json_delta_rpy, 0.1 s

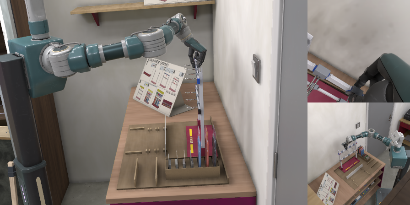R 689 -233 396, -9 9 -99, 72 -68 -12, 1, tips 15 36 124, 16 58 126, 6 45 63, -10 43 56, -22 42 51. Base. Camera -526 -1498 903, 56 75 -36, 78 -62 -8

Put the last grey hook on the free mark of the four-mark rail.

{"arm": {"grip": 0.00, "thumb": {"thumb_x": -1.1, "thumb_y": -7.7, "thumb_z": 2.5}, "index": {"index_x": -1.1, "index_y": 8.6, "index_z": 4.0}}}
